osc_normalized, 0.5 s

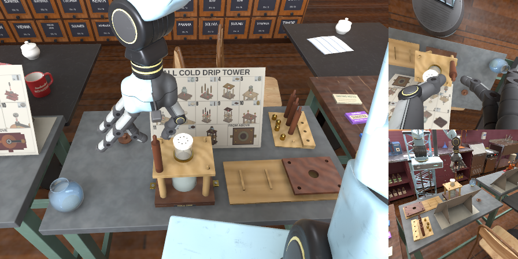R 386 316 310, 0 3 -100, -33 94 3, 33, tips 0 -29 176, 30 121 160, 0 27 178, -30 121 161. Camera -33 167 765, 70 9 -71, 13 -99 1

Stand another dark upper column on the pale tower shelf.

[0.227, -0.294, 0.253, -0.007, 0.001, 0.053, 0.57, 0.000, 0.000, 0.000, 0.000, 0.013, -0.005, 0.000, 0.000, 0.000, 0.000, 0.000, 0.000]
